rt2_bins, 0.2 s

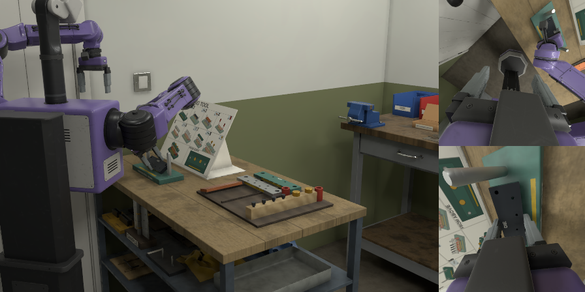R 558 -99 54, 38 -35 -86, -63 58 -52, 50. L 460 90 361, 0 0 -100, 0 -100 0, 94. Base. Camera -1212 -800 621, 94 23 -26, 23 -97 -1

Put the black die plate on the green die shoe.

0 129 127 130 147 149 129 147 128 128 128 128 128 128 0 128 128 128
